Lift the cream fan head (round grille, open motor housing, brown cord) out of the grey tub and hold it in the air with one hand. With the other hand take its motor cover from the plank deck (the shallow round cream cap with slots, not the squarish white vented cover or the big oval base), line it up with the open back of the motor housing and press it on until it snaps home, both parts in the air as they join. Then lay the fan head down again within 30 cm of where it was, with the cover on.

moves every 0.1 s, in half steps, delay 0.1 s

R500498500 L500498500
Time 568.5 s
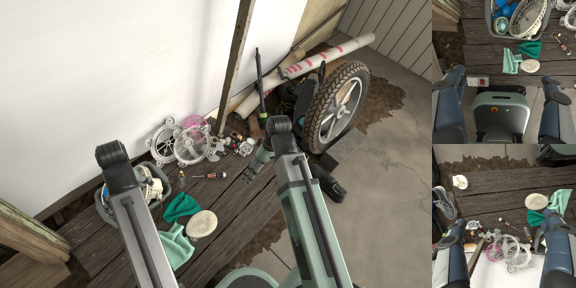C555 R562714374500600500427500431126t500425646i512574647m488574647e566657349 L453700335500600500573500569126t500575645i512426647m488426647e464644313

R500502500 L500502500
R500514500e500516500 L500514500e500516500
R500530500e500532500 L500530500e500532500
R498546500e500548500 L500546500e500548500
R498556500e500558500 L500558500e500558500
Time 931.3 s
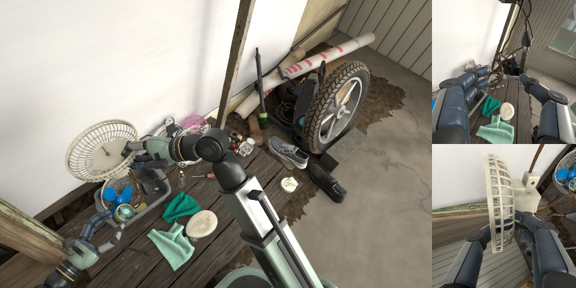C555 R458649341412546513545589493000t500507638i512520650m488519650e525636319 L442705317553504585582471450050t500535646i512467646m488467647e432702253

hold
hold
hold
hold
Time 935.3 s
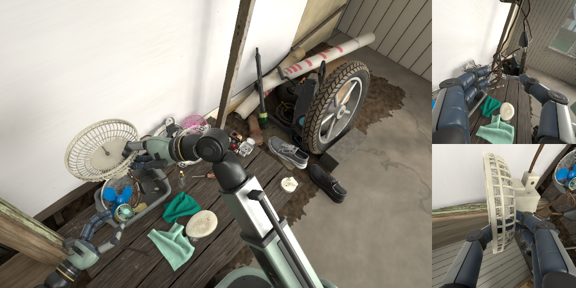C555 R458649341412546513545589493000t500508638i512521650m488519650e525636319 L442705317553504585582471450050t500535646i512467646m488467647e432702253

hold
hold
hold
hold
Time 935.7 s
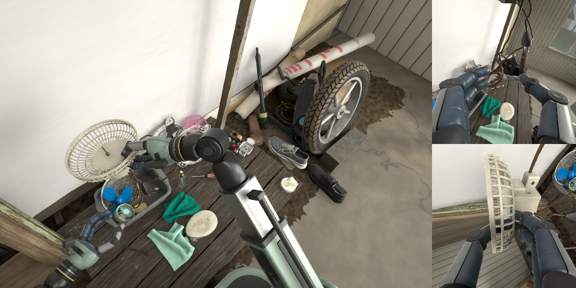C555 R458649341412546513545589493000t500507638i512520650m488519650e525636319 L442705317553504585582471450050t500535646i512467646m488467647e432702253

hold
hold
hold
hold
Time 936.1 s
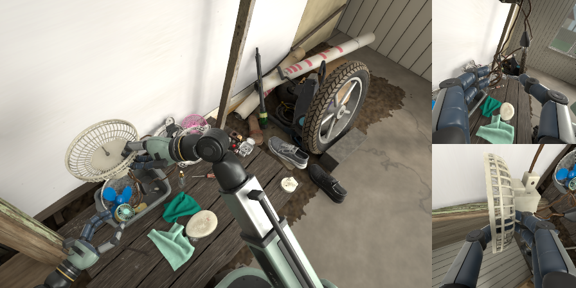C555 R458649341412546513545589493000t500507638i512520650m488519650e525636319 L442705317553504585582471450050t500535646i512467646m488467647e432702253

hold
hold
hold
hold
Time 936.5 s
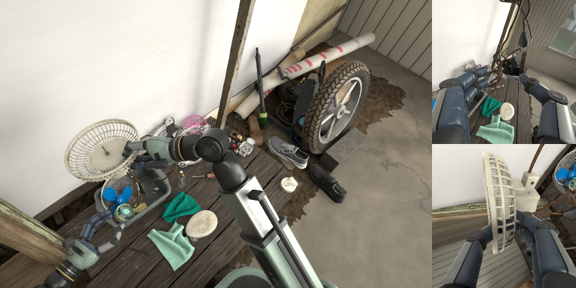C555 R458649341412546513545589493000t500507638i512520650m488519650e525636319 L442705317553504585582471450050t500535646i512467646m488467647e432702253

hold
hold
Ri500466485m500468486
hold
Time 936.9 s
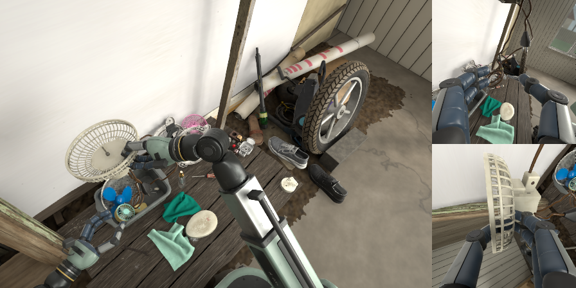C555 R458649341412546513545589493000t500507638i512520650m488519650e525636319 L442705317553504585582471450050t500535646i512467646m488467647e432702253

hold
hold
hold
hold
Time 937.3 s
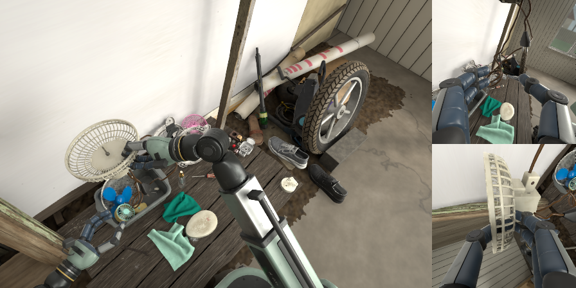C555 R458649341412546513545589493000t500507638i512521650m488519650e525636319 L442705317553504585582471450050t500535646i512467646m488467647e432702253

hold
Ri500465484m500467485
hold
hold
